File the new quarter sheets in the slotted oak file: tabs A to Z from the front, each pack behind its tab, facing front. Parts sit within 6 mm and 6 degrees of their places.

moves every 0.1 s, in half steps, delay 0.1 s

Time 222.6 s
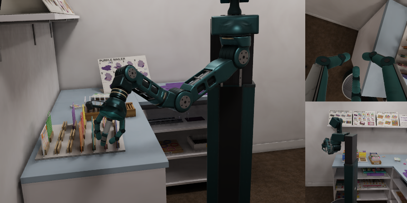C515 R457607518466594502503499600034t500475652i522513653m478513652e524586567

B500500576
B500500573
R499498502 B500500570
B500500566
B500500562
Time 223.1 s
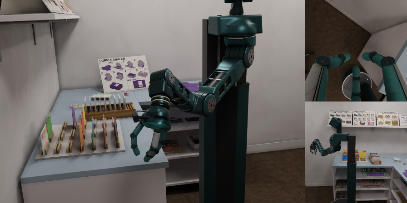C515 R494607484467594492475499597034t500475652i522513653m478513652e545586550

B500500558
B500500554
B500500551
B500500546
B500500541
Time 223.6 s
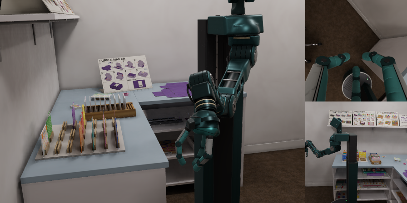C515 R527607467469594485455499589034t500475652i522513653m478513652e563586542

R497500501 B500500536
B500500531
B500500526
B500500521
B500500516
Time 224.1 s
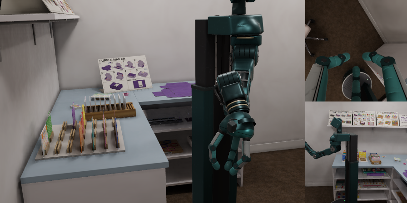C515 R549607460471594481443499582034t500475652i522513653m478513652e575586540

R497500501 B500500510
B500500505
B501500499
B504500494
B508500488
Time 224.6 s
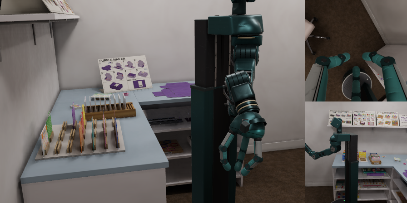C515 R555607459472594480441500580034t500475652i522513653m478513652e578586539

B512499483
B515499477
B518499473
B522499469
B526499464
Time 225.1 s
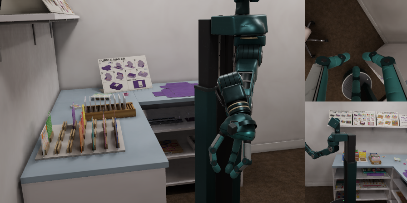C515 R546607456471594482446500584034t500475652i522513653m478513652e575586534

R498500499 B529499459
B532498454
B535498450
B538498447
B540498443
